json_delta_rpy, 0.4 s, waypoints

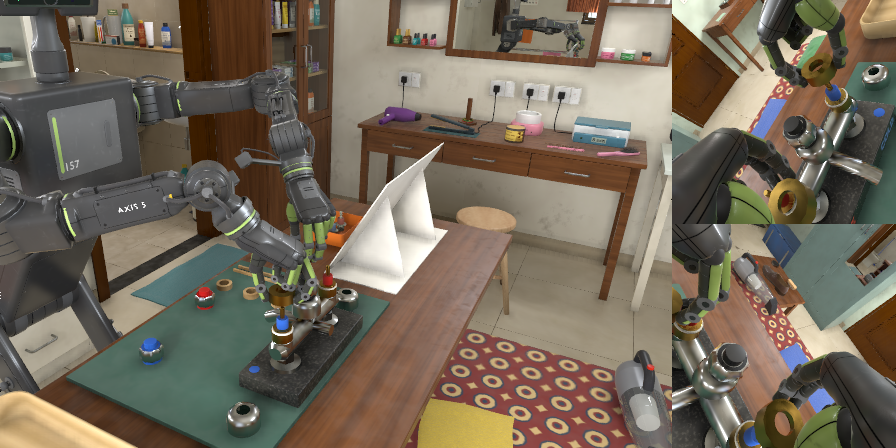R 648 -97 188, 0 0 -100, 86 52 0, 36, tips 14 21 124, 24 73 126, 6 72 126, -10 43 56, -22 42 51. L 596 62 186, -2 0 -100, -85 53 1, 38, tips 16 -19 124, 23 -72 126, 6 -71 125, -10 -43 57, -22 -42 52. Base. Camera 1076 -746 652, -42 82 -40, 88 47 3

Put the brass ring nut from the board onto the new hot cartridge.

{"right": {"position": {"x": -0.4, "y": -1.8, "z": -0.8}, "rotation": {"roll": 0.1, "pitch": -0.4, "yaw": -0.1}, "grip": 0.22, "thumb": {"thumb_x": 2.9, "thumb_y": 25.1, "thumb_z": -7.0}, "index": {"index_x": -1.7, "index_y": -14.0, "index_z": -3.0}, "middle": {"middle_x": -0.4, "middle_y": -12.4, "middle_z": -4.0}, "ring": {"ring_x": -0.5, "ring_y": -0.4, "ring_z": 0.2}, "little": {"little_x": 0.4, "little_y": 0.0, "little_z": 0.1}}, "left": {"position": {"x": 48.2, "y": 9.9, "z": 7.1}, "rotation": {"roll": 0.1, "pitch": -0.3, "yaw": 0.0}, "grip": 0.24, "thumb": {"thumb_x": 1.0, "thumb_y": -14.4, "thumb_z": -3.0}, "index": {"index_x": -1.0, "index_y": 8.0, "index_z": -1.7}, "middle": {"middle_x": 0.0, "middle_y": 7.0, "middle_z": -2.0}, "ring": {"ring_x": -0.2, "ring_y": -0.3, "ring_z": -0.2}, "little": {"little_x": 0.2, "little_y": -0.5, "little_z": -1.1}}}
